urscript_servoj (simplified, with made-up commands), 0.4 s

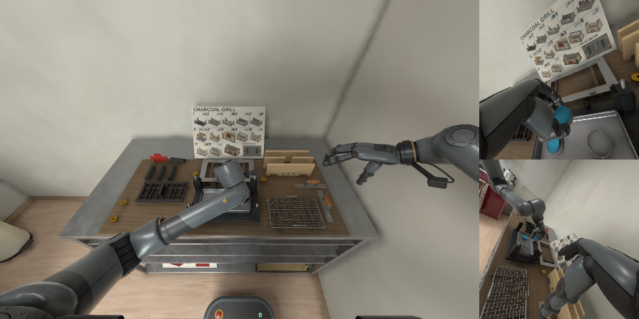R joints -17 80 23 117 124 -60 -49, 468 -334 303, 15 26 -95, 48 82 30, 96, tips 17 -13 122, 29 106 123, 6 107 125, -18 107 121. L joints 29 23 -53 104 0 -96 82, 548 56 128, 1 0 -100, -92 -40 -1, 33, tips 17 -21 123, 26 -72 125, 6 -70 124, -14 -43 56. Torso joints 775. Base. Head 0 45. Camera 132 0 693, 71 0 -71, 0 -100 0
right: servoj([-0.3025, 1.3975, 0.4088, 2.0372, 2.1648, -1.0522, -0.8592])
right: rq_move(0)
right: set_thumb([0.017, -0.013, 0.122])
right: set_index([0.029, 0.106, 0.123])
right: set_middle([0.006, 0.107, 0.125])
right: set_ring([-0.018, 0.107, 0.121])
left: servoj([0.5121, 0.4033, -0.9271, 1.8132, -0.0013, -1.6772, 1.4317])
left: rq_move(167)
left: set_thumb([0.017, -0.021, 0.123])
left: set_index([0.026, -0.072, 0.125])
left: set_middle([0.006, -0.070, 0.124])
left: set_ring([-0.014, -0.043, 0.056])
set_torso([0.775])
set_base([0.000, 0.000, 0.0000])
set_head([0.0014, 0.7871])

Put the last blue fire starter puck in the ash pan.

right: servoj([-0.3013, 1.3987, 0.4069, 2.0387, 2.1641, -1.0499, -0.8575])
left: servoj([0.4830, 0.2827, -1.0484, 1.7122, -0.0984, -1.7318, 1.6172])
left: rq_move(206)
left: set_thumb([0.019, -0.033, 0.121])
left: set_index([0.025, -0.065, 0.124])
left: set_middle([0.006, -0.065, 0.123])
set_base([0.000, 0.000, 0.0001])
set_head([0.0017, 0.7890])
